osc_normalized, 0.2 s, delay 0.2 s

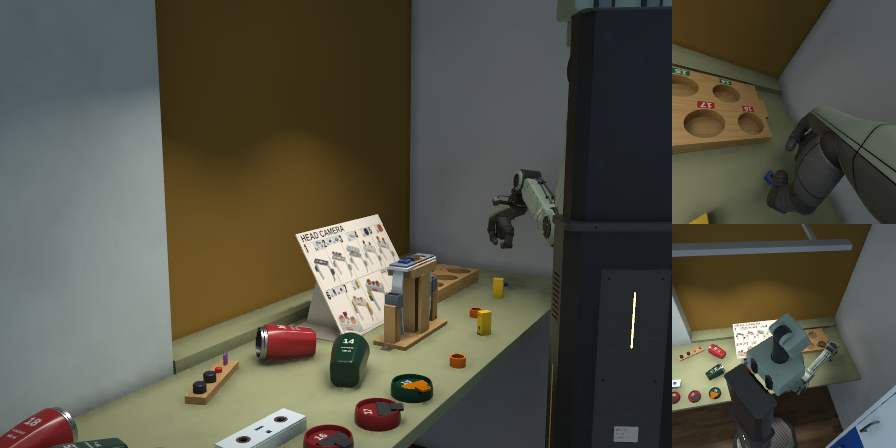R 696 89 920, 4 1 -100, 96 27 4, 21, tips 22 28 129, 23 85 130, 8 52 89, -13 48 80. Base. Camera -1406 485 1327, 99 6 -16, 6 -100 -1

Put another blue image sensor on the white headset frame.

[0.089, -0.053, -0.233, 0.007, -0.009, -0.138, 0.63, 0.000, 0.000, 0.000, 0.000, 0.000, 0.000, 0.000, 0.000, 0.000, 0.000, 0.000, 0.000, 0.000, 0.000, 0.000]
